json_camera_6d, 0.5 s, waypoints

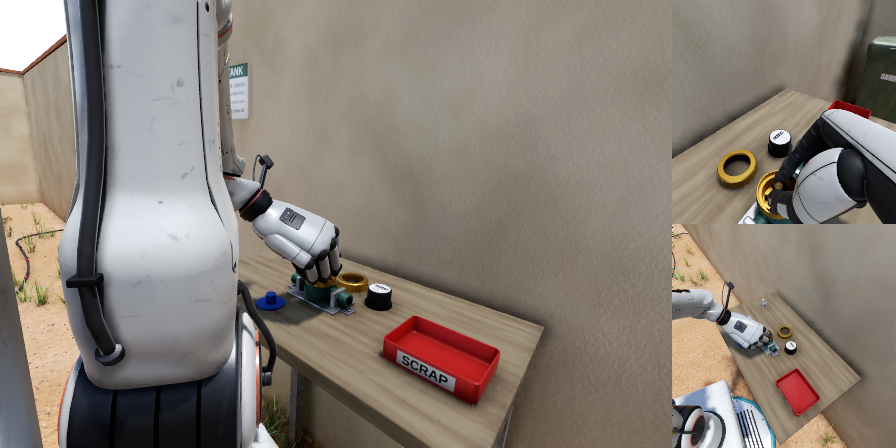R -32 99 679, 15 72 68, 93 14 -35, 0, tips 21 49 176, 23 80 178, 9 62 105, -14 57 94, -31 55 85. Camera 1099, 6 -97 -22
{"arm": {"position": [-0.032, 0.099, 0.679], "rotation": [0.346, -0.682, 0.645, 0.926, 0.137, -0.353], "gripper": 0.000, "thumb": [0.021, 0.049, 0.176], "index": [0.023, 0.080, 0.178], "middle": [0.009, 0.062, 0.105], "ring": [-0.014, 0.057, 0.094], "little": [-0.031, 0.055, 0.085]}}

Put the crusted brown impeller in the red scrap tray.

{"arm": {"position": [-0.018, 0.043, 0.656], "rotation": [0.338, -0.684, 0.647, 0.930, 0.139, -0.340], "gripper": 0.000, "thumb": [0.023, 0.062, 0.173], "index": [0.025, 0.069, 0.174], "middle": [0.009, 0.061, 0.096], "ring": [-0.014, 0.057, 0.086], "little": [-0.029, 0.057, 0.078]}}
